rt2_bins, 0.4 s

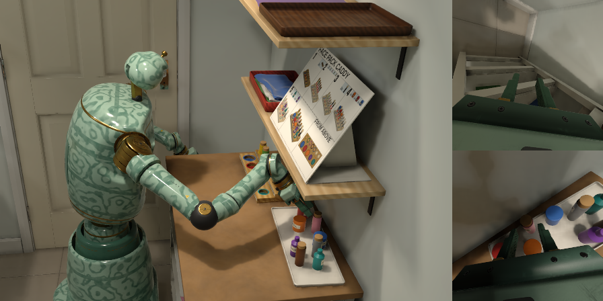R 709 -358 878, 65 -25 -72, -38 -92 -2, 42. L 410 333 622, 57 0 -83, 83 0 57, 35. Base. Camera 154 -1751 1896, 16 86 -48, 99 -16 4

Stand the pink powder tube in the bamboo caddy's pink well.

0 141 123 114 128 128 128 158 128 128 128 128 128 128 174 128 128 128
